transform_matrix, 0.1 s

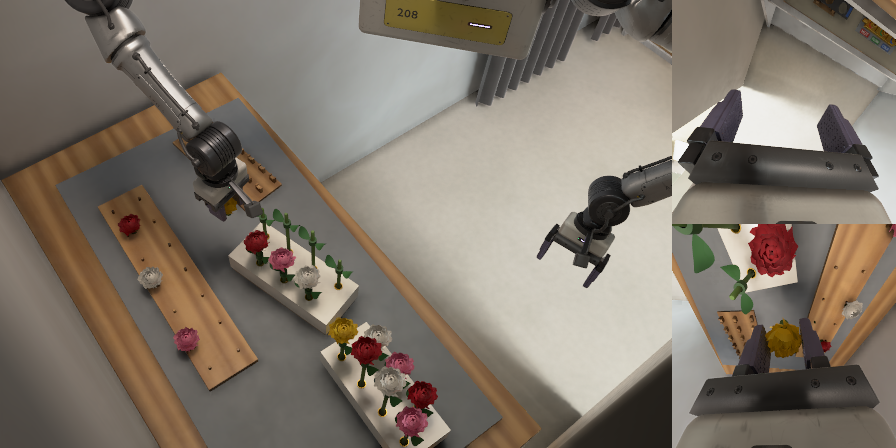R 331 -350 1049, 0 0 -100, 91 -41 0, 38. L 253 338 956, 31 -14 -94, -42 -91 0, 94. Base. Camera 1001 1 2131, -53 -10 -84, -22 98 2
right matrix: 0.415 0.910 -0.001 0.331 0.910 -0.415 0.000 -0.350 0.000 -0.001 -1.000 1.049; gripper: 0.038
left matrix: 0.853 -0.422 0.305 0.253 -0.397 -0.906 -0.143 0.338 0.337 0.001 -0.941 0.956; gripper: 0.094
base: 0.000 0.000 0.000

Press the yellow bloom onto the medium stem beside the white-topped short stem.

right matrix: 0.415 0.910 -0.004 0.341 0.910 -0.415 0.003 -0.298 0.001 -0.004 -1.000 1.071; gripper: 0.037
